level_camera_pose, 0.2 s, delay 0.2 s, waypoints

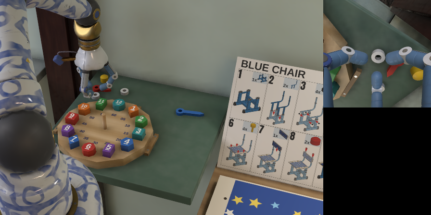R -198 911 1243, 1 100 -3, 33 3 95, 30, tips 0 -24 133, 20 11 132, -20 11 132. Base. Camera 935, 0 62 79, 100 0 0
R450728561501600497533503595030t500500500i500500500m500500500 B500500500

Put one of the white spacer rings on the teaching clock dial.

R451731561501600497532502595030i501500500m500501500
